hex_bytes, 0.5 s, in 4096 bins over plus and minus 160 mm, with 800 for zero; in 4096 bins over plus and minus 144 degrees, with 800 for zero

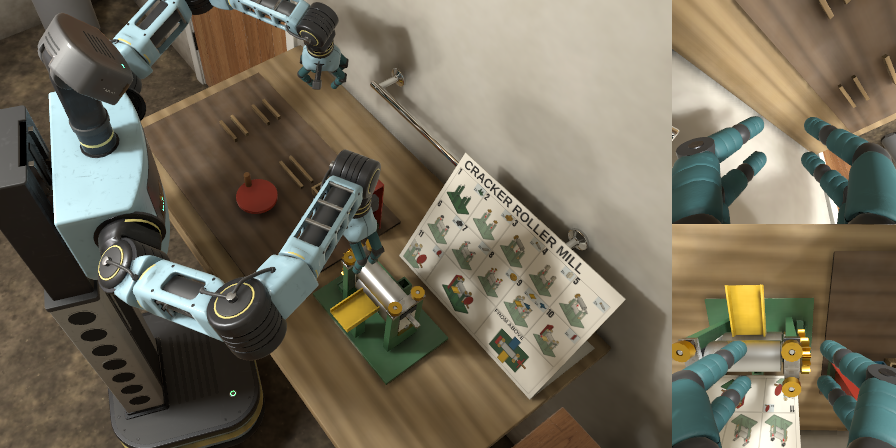R 25 1066 683, -1 100 -2, -59 1 81, 64, tips 19 -40 131, 19 40 131, -19 40 131, -19 -40 131. L -33 1076 1170, 4 94 34, -99 0 12, 35, tips 19 25 131, 19 -25 131, -19 -25 131, -19 25 131. Base. Camera 2119, 0 82 57, 100 1 0

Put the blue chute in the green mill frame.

3DBDFB81781C8418016BE8008008008008008008008008008008008007F6801809800800800B11800800800800800800800800800800800800800800800
